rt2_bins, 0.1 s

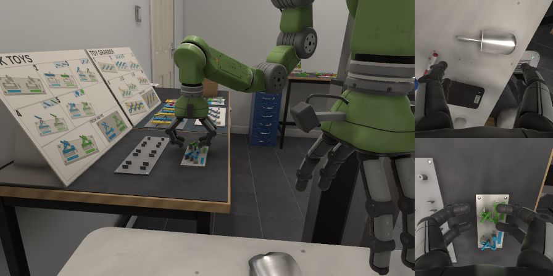R 410 -43 822, -2 -6 -100, -97 24 0, 40, tips 18 -29 131, 18 27 128, -18 28 129, -18 -29 131. L 288 443 918, 0 0 -100, 0 -100 0, 126, tips 18 74 147, 18 -74 147, -18 -74 147, -18 74 147. Base. Camera 514 687 1108, -19 -92 -34, -98 19 4

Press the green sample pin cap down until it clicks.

0 129 127 132 128 128 128 160 128 128 128 128 129 129 128 128 128 128 128 128 128 128 128 128 128 128 0 128 128 128 128 128 128 128 128 128 128 128 128 128 128 128
